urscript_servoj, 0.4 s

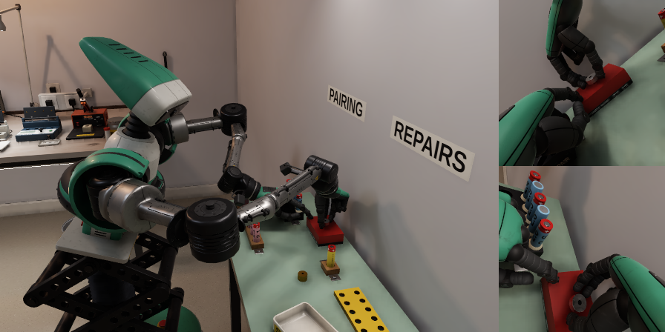R joints 110 43 -88 89 98 -59 -12, 623 -95 849, 0 -3 -100, 56 83 -2, 29, tips 16 24 124, 24 68 125, 6 68 125, -10 42 58, -22 40 53. L joints 114 21 -106 120 27 -88 107, 534 -42 815, 41 -3 -91, -91 3 -41, 0, tips 33 -78 95, 29 -110 121, 5 -40 64, -10 -38 59, -22 -38 54. Torso joints 115. Base. Camera 368 -998 1402, 5 92 -39, 100 -5 -1
servoj([1.9228, 0.7512, -1.5362, 1.5504, 1.7111, -1.0225, -0.2112]) # right
rq_move(179) # right
set_thumb([0.016, 0.024, 0.124]) # right
set_index([0.024, 0.068, 0.125]) # right
set_middle([0.006, 0.068, 0.125]) # right
set_ring([-0.010, 0.042, 0.058]) # right
set_little([-0.022, 0.040, 0.053]) # right
servoj([1.9894, 0.3646, -1.8566, 2.0968, 0.4777, -1.5325, 1.8681]) # left
rq_move(255) # left
set_thumb([0.033, -0.078, 0.095]) # left
set_index([0.029, -0.110, 0.121]) # left
set_middle([0.005, -0.040, 0.064]) # left
set_ring([-0.010, -0.038, 0.059]) # left
set_little([-0.022, -0.038, 0.054]) # left
set_torso([0.115])
set_base([0.000, 0.000, 0.0000])

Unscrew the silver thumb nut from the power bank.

servoj([2.0455, 0.7157, -1.6877, 1.7474, 1.1761, -1.1442, 0.9359]) # right
rq_move(175) # right
set_thumb([0.015, 0.024, 0.125]) # right
set_index([0.024, 0.069, 0.125]) # right
set_middle([0.006, 0.069, 0.125]) # right
set_ring([-0.010, 0.041, 0.063]) # right
set_little([-0.021, 0.039, 0.057]) # right
servoj([1.9830, 0.3642, -1.8577, 2.0842, 0.4997, -1.5186, 1.8542]) # left
set_index([0.029, -0.099, 0.124]) # left
set_middle([0.005, -0.041, 0.064]) # left
set_ring([-0.010, -0.037, 0.059]) # left
